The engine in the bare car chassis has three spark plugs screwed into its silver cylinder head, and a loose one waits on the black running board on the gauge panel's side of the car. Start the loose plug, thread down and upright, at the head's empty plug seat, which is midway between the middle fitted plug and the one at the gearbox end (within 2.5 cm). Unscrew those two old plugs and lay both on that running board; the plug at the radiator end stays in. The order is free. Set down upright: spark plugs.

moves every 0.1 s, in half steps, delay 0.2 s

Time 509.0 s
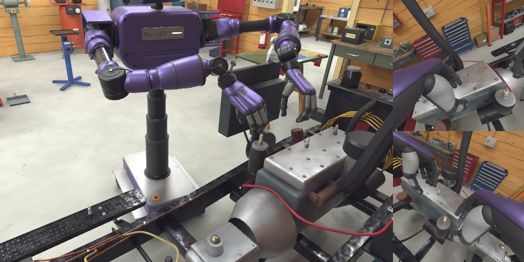C529 R584668584518595524580500440066t526536718i537628720m507628719r478629712l452632691e423614566 L643667611482597482434502575066t526464718i537372719m507372719r478371713l452368691e648576774

R547522514 L543492524493504502500
R529526510 L532494519494502500500
R512526505497502494500 L519496515497500500500
R500520503 L507496507
R497512500 L503496503500498500500
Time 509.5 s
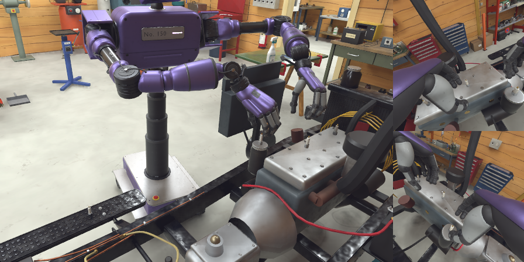C529 R596673587519595524581499442066t526536718i537628720m507628719r478629712l452632691e432615571 L653666617478595479438503578066t526464718i537372719m507372719r478371713l452368691e647580784

hold
R499500504
L497498503
hold
hold
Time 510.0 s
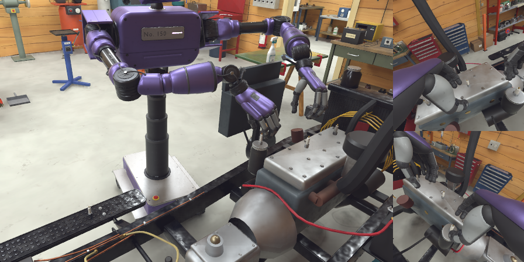C529 R596676587520595523581497441066t526536718i537628720m507628719r478629712l452632691e431618571 L654665617478595478437503578066t526464718i537372719m507372719r478371713l452368691e647580785

hold
hold
R497496503
hold
hold
R499498504
